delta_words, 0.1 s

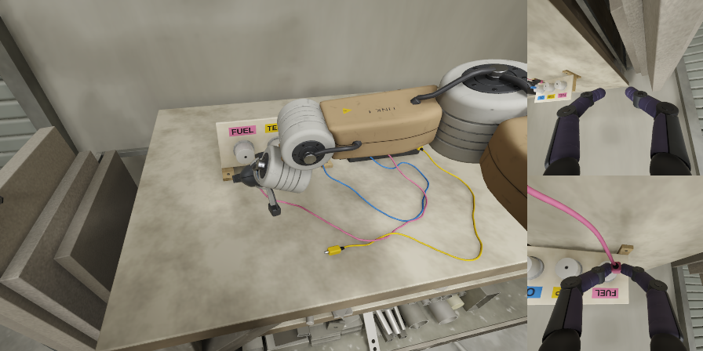R -30 397 469, -27 65 71, -94 -1 -35, 8, tips 0 -11 145, 0 14 145. L -440 280 272, 12 65 75, -99 1 15, 29, tips 0 23 146, 0 -22 147. Base. Head -11 40. Camera 489, 0 65 76, 100 0 0

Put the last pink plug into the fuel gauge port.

R left 4 down 11 away 18 cw 7 close 8t500528483i500456468 L right 0 open 1t500500500i500500499
